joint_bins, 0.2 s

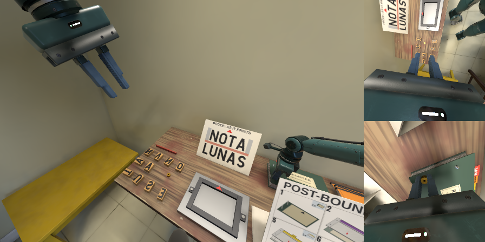R joints 90 63 -122 77 99 -60 140, 465 -464 52, 0 1 -100, 78 -63 0, 16. L joints 142 46 -100 102 -47 88 -68, 379 133 513, 16 -33 -93, -75 57 -33, 24. Torso joints 443. Base. Camera 119 -1 592, 84 -2 -54, -2 -100 0

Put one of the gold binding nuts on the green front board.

128 128 129 127 129 127 171 0 128 128 128 128 128 128 128 55 128 128 128 128
